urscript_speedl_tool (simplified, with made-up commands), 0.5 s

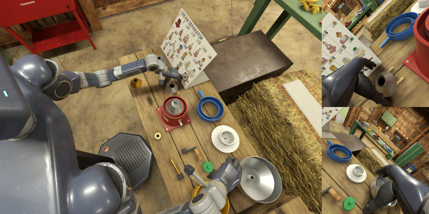R 237 648 7, 20 97 15, 77 -25 59, 96, tips 15 -12 123, 21 106 124, 4 106 125, -13 107 122, -28 104 102. L 65 796 513, 1 100 1, -98 1 -21, 94, tips 15 7 124, 24 -102 125, 6 -101 126, -10 -41 66, -21 -39 59. Base. Camera 864, -1 92 40, 100 1 0

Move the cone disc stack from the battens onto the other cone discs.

right: speedl(in_tool([0.000, 0.000, 0.000, 0.00, 0.00, 0.00]), a=5)
right: rq_move(0)
right: set_thumb([0.000, 0.000, 0.000])
right: set_index([0.000, 0.000, 0.000])
right: set_middle([0.000, 0.000, 0.000])
right: set_ring([0.000, 0.000, 0.000])
right: set_little([0.000, 0.000, 0.000])
left: speedl(in_tool([0.001, 0.001, 0.079, 0.00, 0.02, 0.16]), a=5)
left: rq_move(6)
left: set_thumb([0.000, 0.000, 0.000])
left: set_index([0.000, 0.000, 0.000])
left: set_middle([0.000, 0.000, 0.000])
left: set_ring([0.000, 0.000, 0.000])
left: set_little([0.000, 0.000, 0.000])
set_base([0.000, 0.000, 0.000])
